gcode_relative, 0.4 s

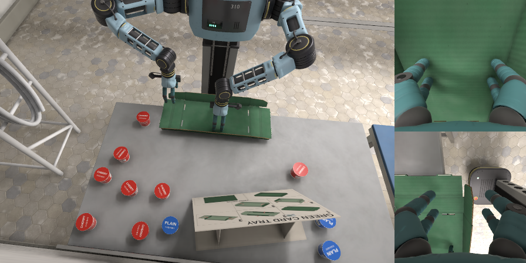R 322 -225 912, 0 0 -100, -100 -1 0, 80, tips 19 -48 131, 19 48 131, -19 48 131, -19 -48 131. L 416 19 865, 0 -1 -100, 100 -1 0, 100, tips 19 58 131, 19 -58 131, -19 -58 131, -19 58 131. Base. Camera 1021 -25 1799, -49 -5 -87, -11 99 1

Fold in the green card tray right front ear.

T1 G91 G1 X51.6 Y4.3 Z-6.8 A0.0 B0.0 C0.0 S80.3
T2 G91 G1 X0.0 Y0.0 Z0.0 A0.0 B0.0 C0.0 S85.1
